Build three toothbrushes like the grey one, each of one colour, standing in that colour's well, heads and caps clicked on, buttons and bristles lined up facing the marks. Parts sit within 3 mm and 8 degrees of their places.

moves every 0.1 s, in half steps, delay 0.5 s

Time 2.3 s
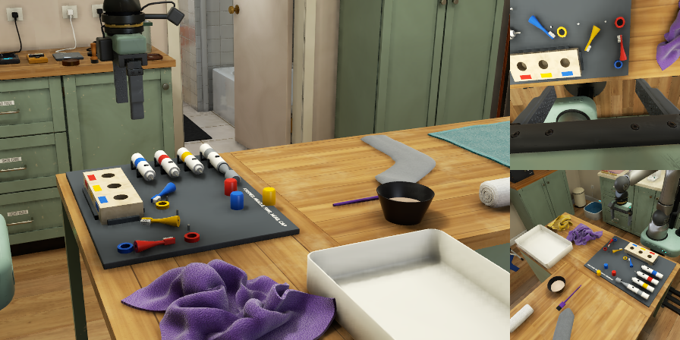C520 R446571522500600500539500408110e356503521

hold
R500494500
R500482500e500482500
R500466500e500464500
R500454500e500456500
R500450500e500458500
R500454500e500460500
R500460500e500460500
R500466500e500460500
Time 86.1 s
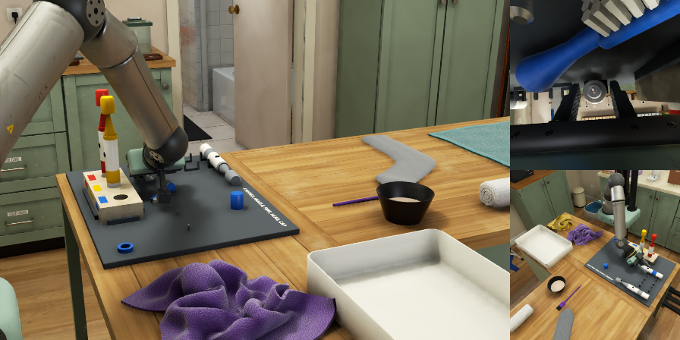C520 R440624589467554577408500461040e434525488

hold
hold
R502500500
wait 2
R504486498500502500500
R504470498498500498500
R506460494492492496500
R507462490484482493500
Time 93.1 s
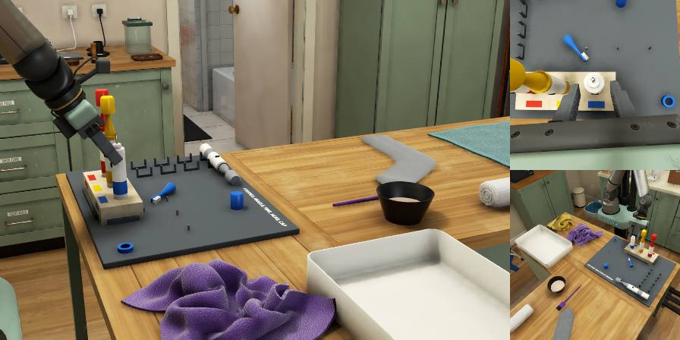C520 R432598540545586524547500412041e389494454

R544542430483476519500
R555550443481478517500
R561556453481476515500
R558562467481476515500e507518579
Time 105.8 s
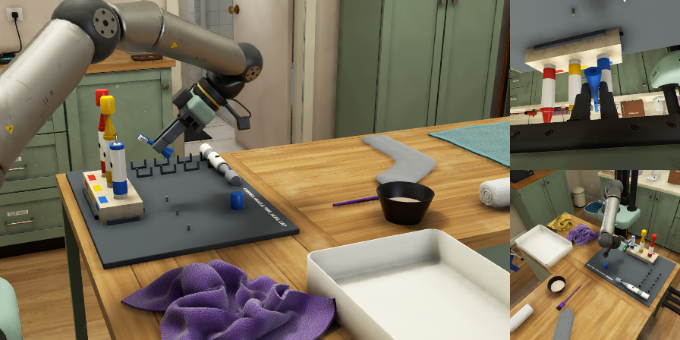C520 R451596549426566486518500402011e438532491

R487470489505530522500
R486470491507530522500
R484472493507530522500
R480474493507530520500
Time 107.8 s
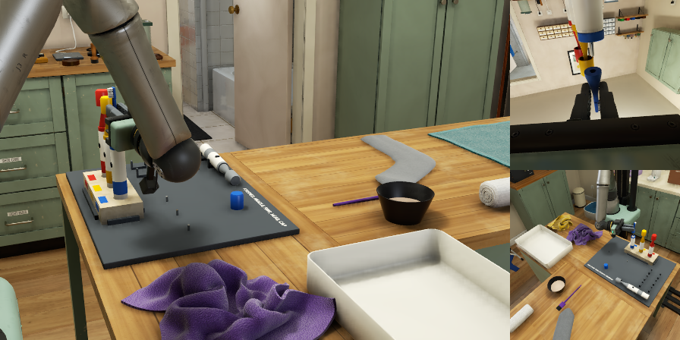C520 R435576543444484581418500443011e437506465

hold
R498504500500502500500
R498508500500504502500
R498516500500504502500
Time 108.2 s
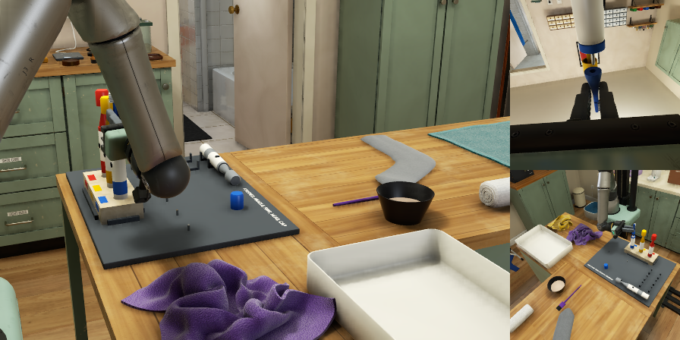C520 R435578543450480584414500449011e438507466

R500520500
R500522500
R500522500
R500520500
R500518498
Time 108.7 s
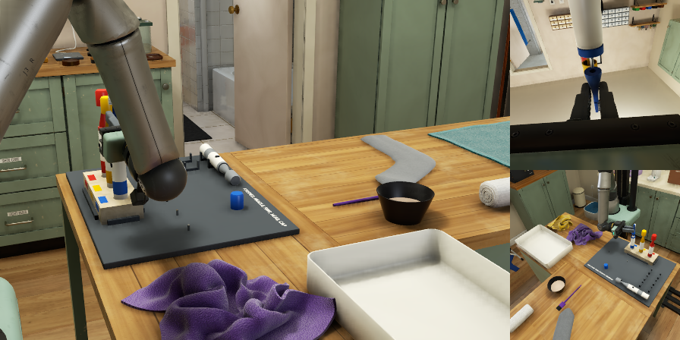C520 R434579543451479585413499450011e438508467

hold
hold
R500504502
R500500502
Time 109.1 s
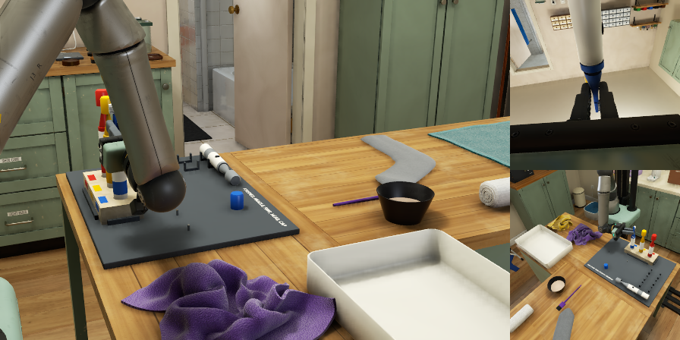C520 R434583543452479585413500451011e441511470

R500494500
R500490500
R500492500
hold
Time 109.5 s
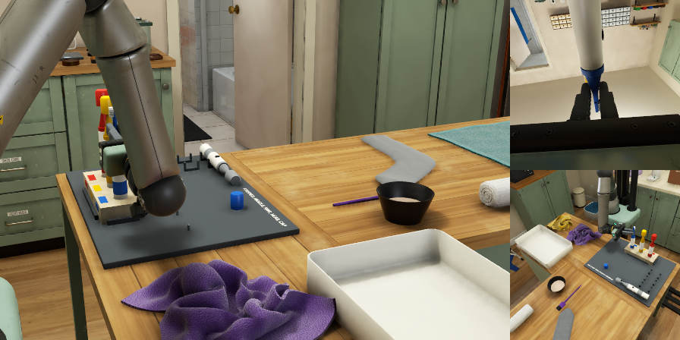C520 R434584543452478585413500451011e442512471

hold
R500502500
R500506500
R500506500
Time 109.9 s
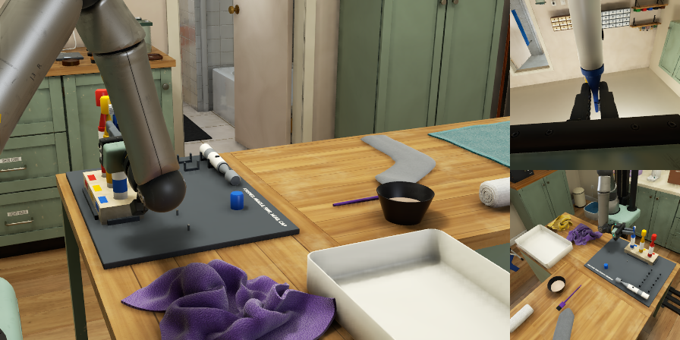C520 R434583543452479585413499451011e441511469

R500502500500500500515
R500500500
hold
hold
R502502498
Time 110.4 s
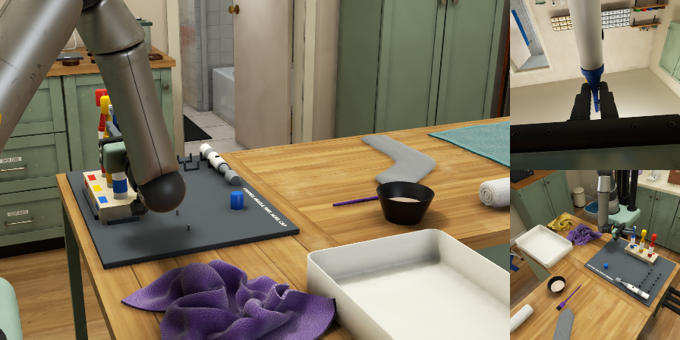C520 R434583543452479585413500451011e441511470

R507504488e498502502
R513506479496500498500e500498496
R524512471486500493500e497484482
R534516470475500487500
R541518478469500482500
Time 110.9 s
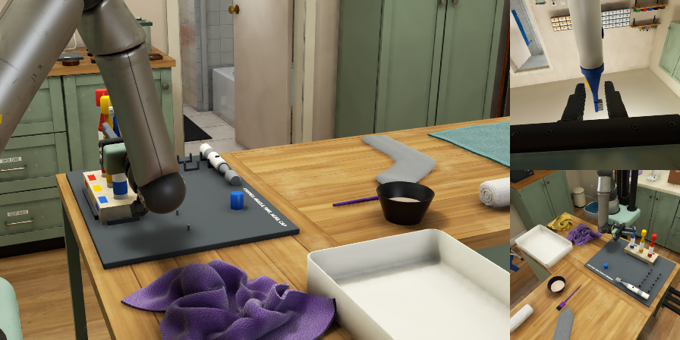C520 R434584543452479585413500451026e441511470

R551518487469500482500
R556518495469500482500
R558516503469500482500
R558516509469500482500
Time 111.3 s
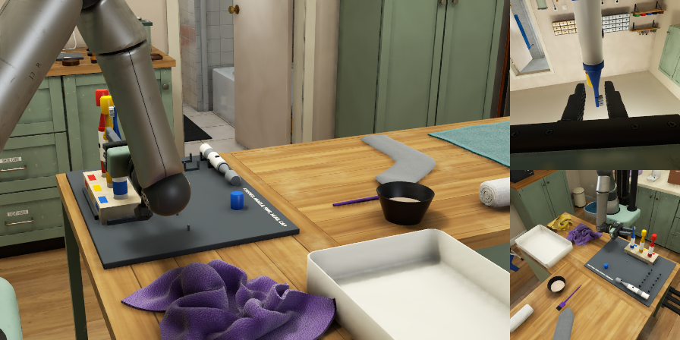C520 R438585539451485586413499451026e441510468

R559518513467500482500
R559518515467502482500
R559518519469502482513
R557518521469500482500e491508523
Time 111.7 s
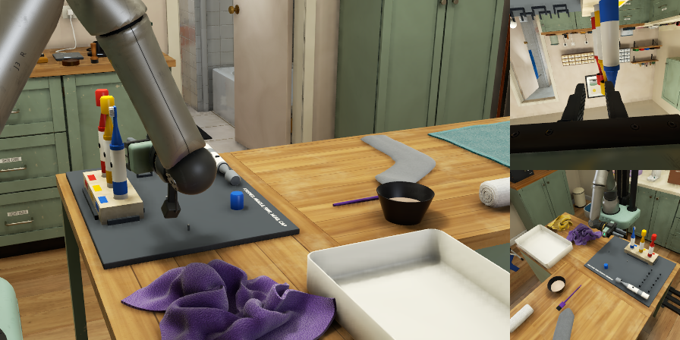C520 R448589535451511586413500451026e438504462

R557522521469500482500
R553522523469502482500
R555524521469502482500
R553526521469500482500
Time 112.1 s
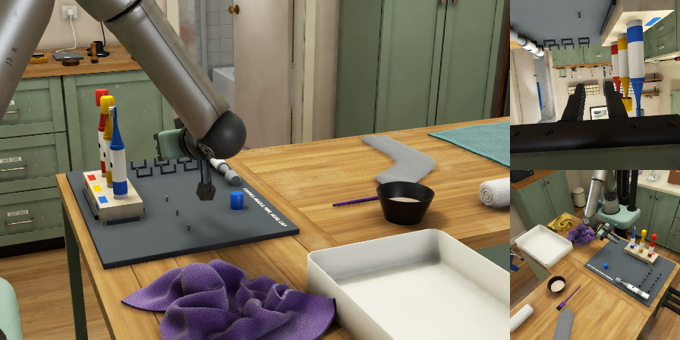C520 R462593538455539580413500451026e436503461

R549532521467500482500
R545536521467502482500
R541538518469502482500
R533544512471500484500
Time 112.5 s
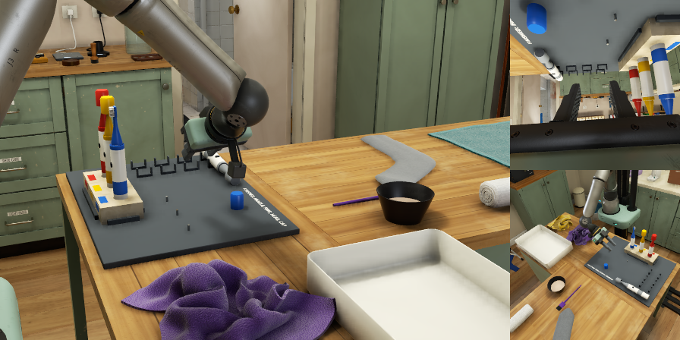C520 R474598543462562568413500451039e435506467

R524544507473500484500
R514536503479502487500
R506524500486502491500e485520525
R502512498
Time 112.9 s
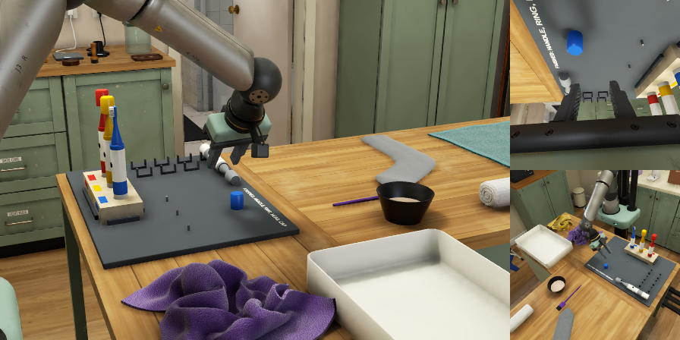C520 R485604548472582550413500451039e435513476

hold
R500498500500500500500
R500500500
hold
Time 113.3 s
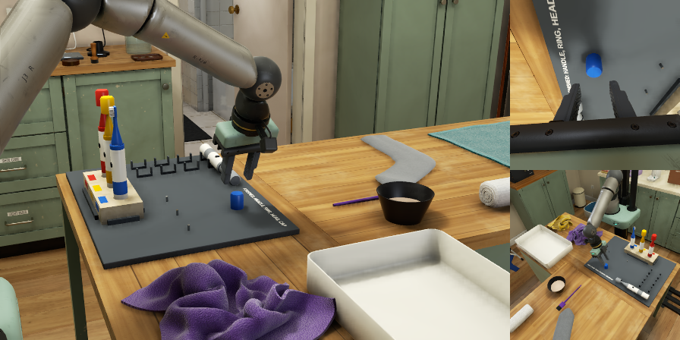C520 R491613550482593533412500452039e433520485

hold
R500510500
R498520500
R498530500500498500500
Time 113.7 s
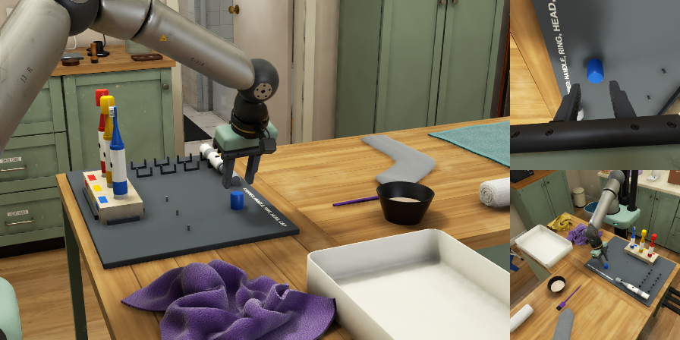C520 R491615549484594530412500452039e432522487

R500536500
R500534500
R500524500
R500512498
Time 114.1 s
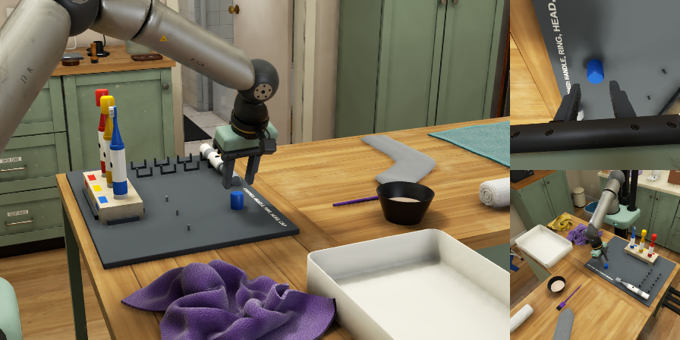C520 R491616549484594530412500452039e432522487

hold
R500500500
R500500500500500500461
hold
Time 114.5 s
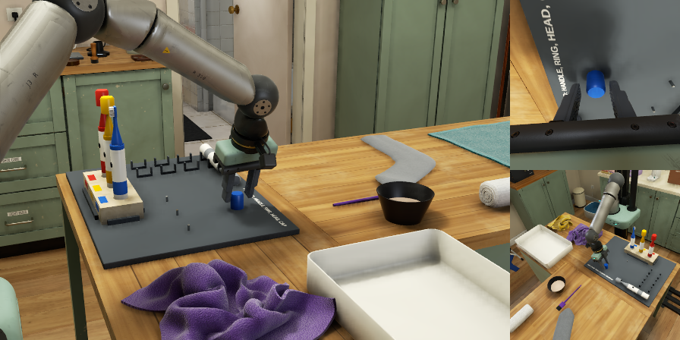C520 R491623550483594530413500451039e434525488

R500500500
hold
hold
hold
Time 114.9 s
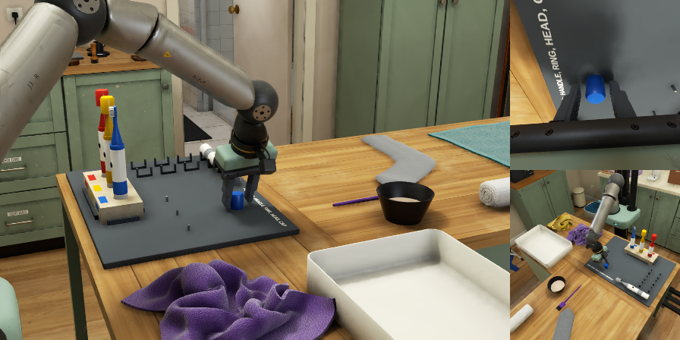C520 R491624549483594530413500451039e434526489

R500486500498502500500
R496468500
R484444499
R468426496
R452418495
R444418493e448448467
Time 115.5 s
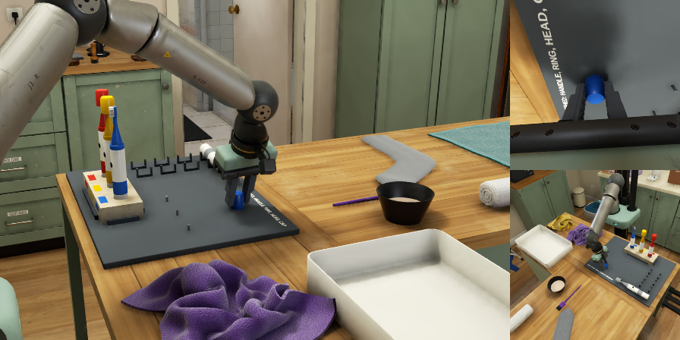C520 R491625549483594530413500451025e434526489

R438422492e444450465
R434424492
R432428490
R428432490
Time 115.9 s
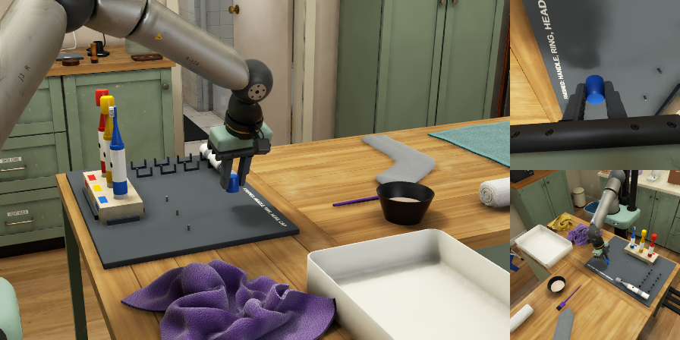C520 R487613549484594530412500452025e429519485

R424434492
R424434492
R422438492
R420442491
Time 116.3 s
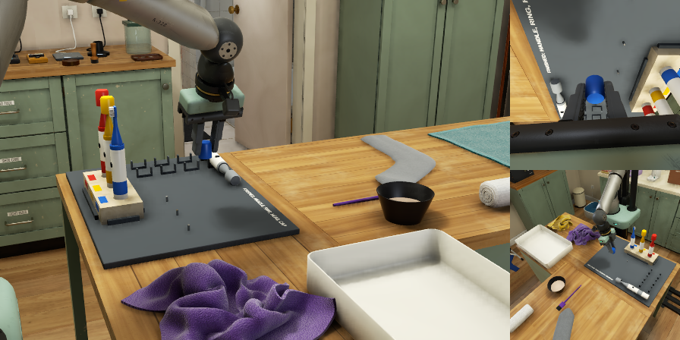C520 R474595547484594530412500452025e418507477

R418450489
R422460490
R442482493
R466500498
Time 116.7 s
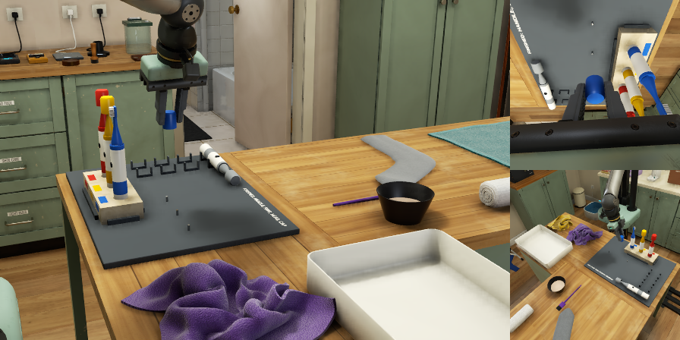C520 R457580545484594530412500452025e408498464

R486506499
R496502500
hold
hold
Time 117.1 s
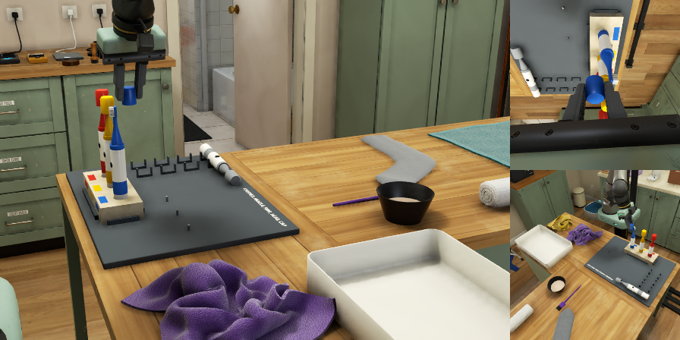C520 R440569543484594530412500452025e402492451

R500502500
R500506500502500500500
R500516500
R500522500
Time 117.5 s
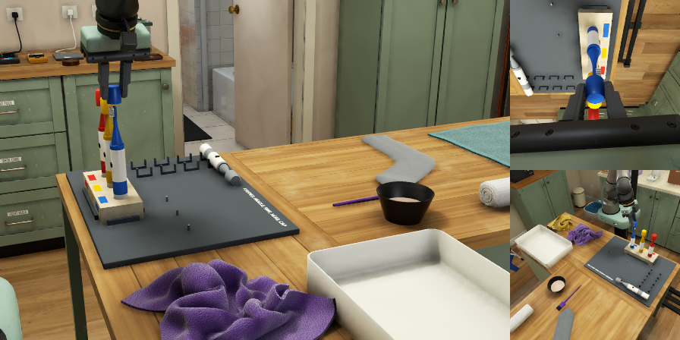C520 R435569542484594529412500452025e402491449

R500528500e493506512
R502538500
R502546502
R504554504
R502562504
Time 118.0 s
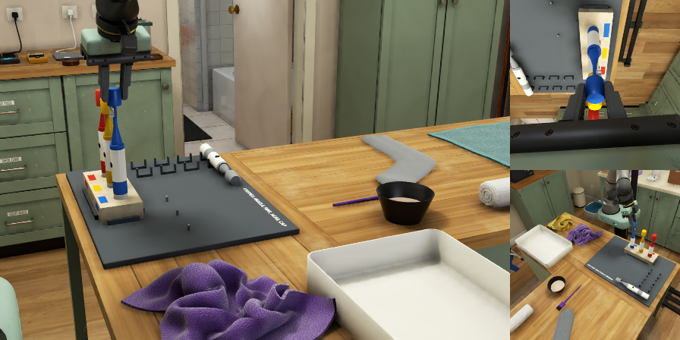C520 R435571542483594530412500452025e402491449

R500564506
R496514502
hold
R500508500
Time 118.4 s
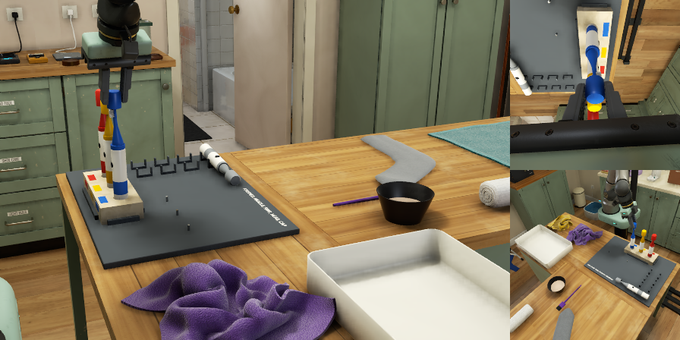C520 R435572542481593532412499452025e401491450

R500500498
R500494500
R500488500
hold
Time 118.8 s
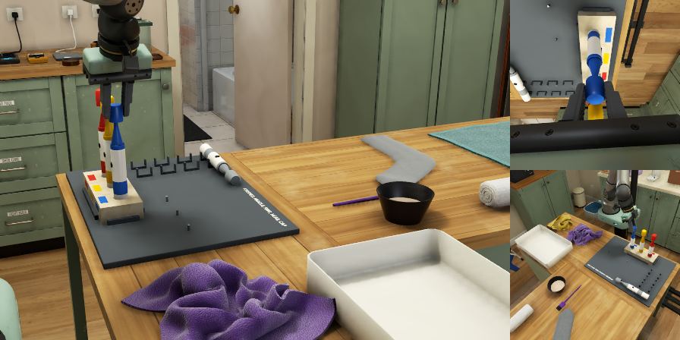C520 R435578542483594531412500452025e401492452

R502494500
hold
hold
R500502498
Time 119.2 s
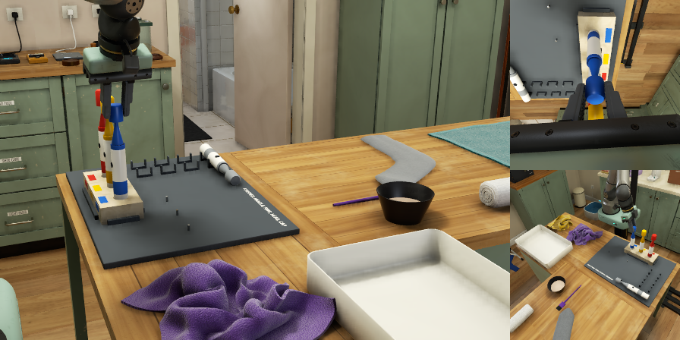C520 R435578542483594530412500452025e401492452

R500506498
R500506500
R500504500500500500515
hold
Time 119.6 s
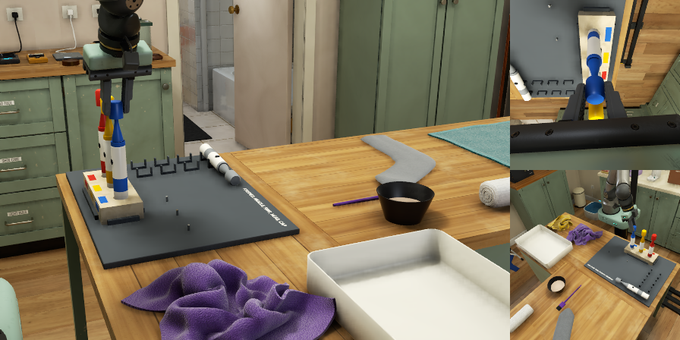C520 R435577542483594530412500452025e401492451

hold
hold
R500498500
R500488498
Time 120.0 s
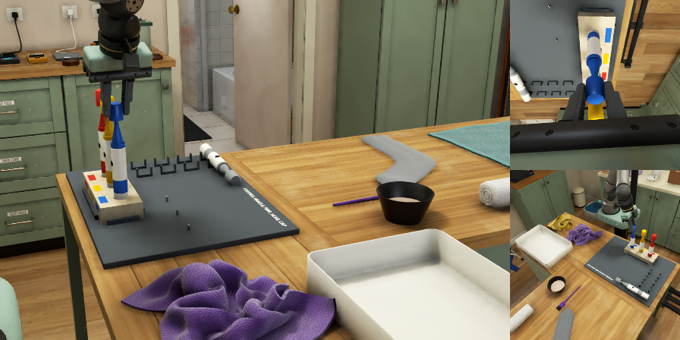C520 R435578542483594530412500452025e401492452

R502476496
R504454492
R505436490500500500530
R507428488
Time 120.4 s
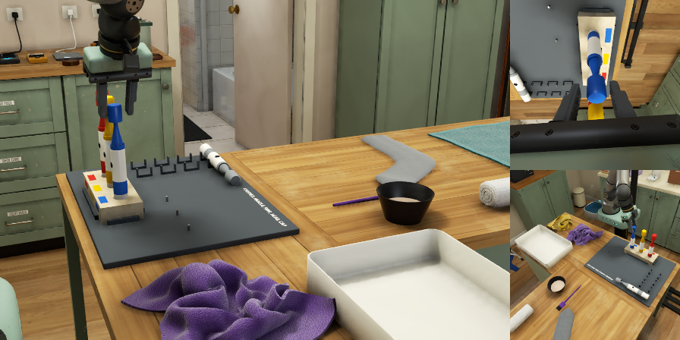C520 R436578542483594530412500452040e401492452

R507432488
R504448492
R502468494
R502484498
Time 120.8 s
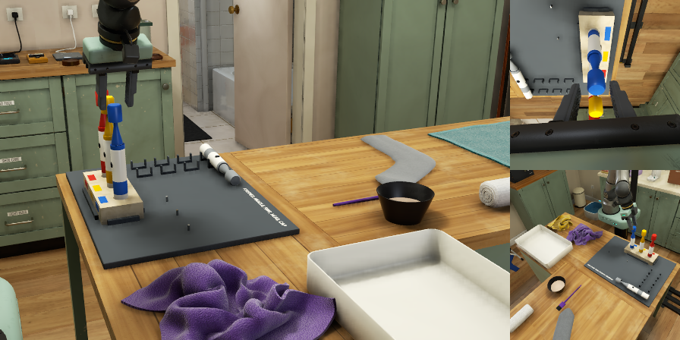C520 R436572541483594530412500452040e402491449

hold
hold
hold
hold
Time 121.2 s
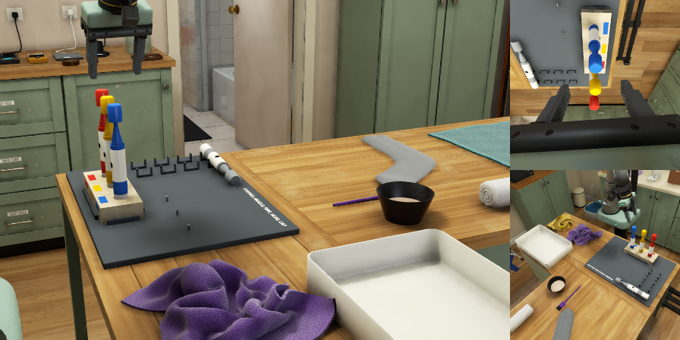C520 R437558539484594531412500452070e403489443

hold
hold
hold
hold
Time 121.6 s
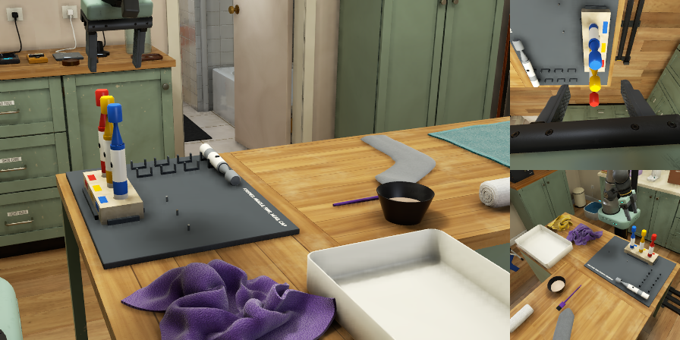C520 R437556539483594531412500452070e403489443

hold
hold
hold
hold
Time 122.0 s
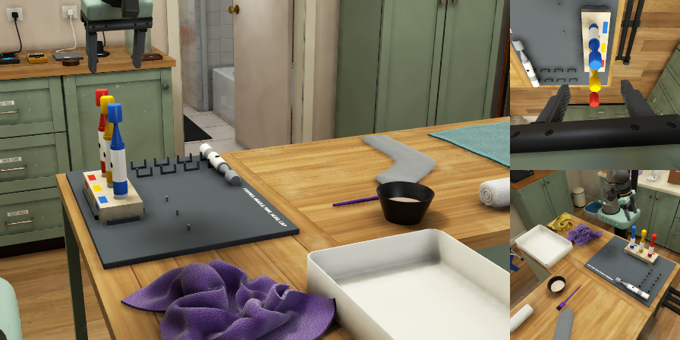C520 R437556539483594531412500452070e403489443

hold
hold
hold
hold
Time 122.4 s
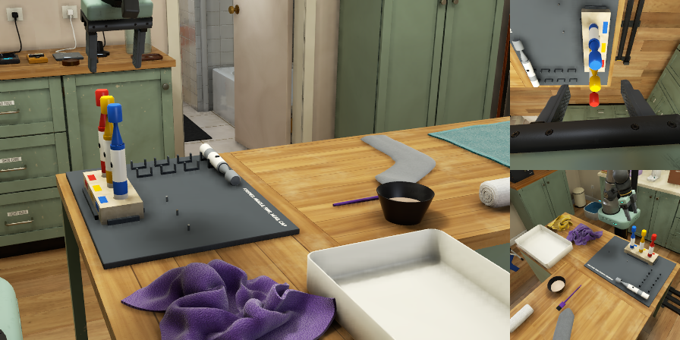C520 R437556539483594531412500452070e403489443

done
